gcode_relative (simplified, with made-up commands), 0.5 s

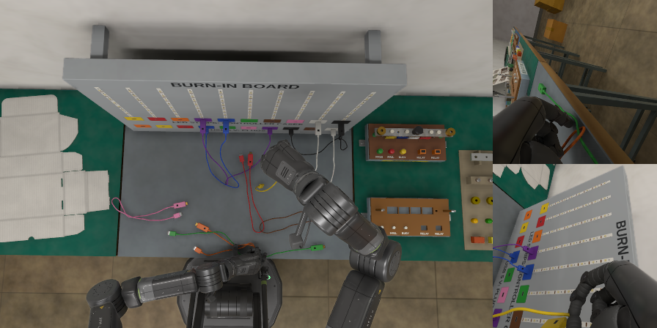R 521 -149 468, 42 -20 -89, 42 91 0, 0, tips 19 41 107, 22 51 108, 6 46 63, -10 43 55, -23 43 51. L 263 -87 14, 49 -13 -86, 25 97 0, 62, tips 14 6 124, 15 -99 125, 6 -43 74, -10 -40 66, -22 -39 60. Base. Camera 402 -62 1275, 13 -1 -99, 1 -100 1

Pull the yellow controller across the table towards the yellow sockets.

T2 G91 G1 X0.0 Y0.0 Z0.0 A0.0 B0.0 C0.0 S66.8
T2 M100 (thumb) 1.1 0.0 0.4
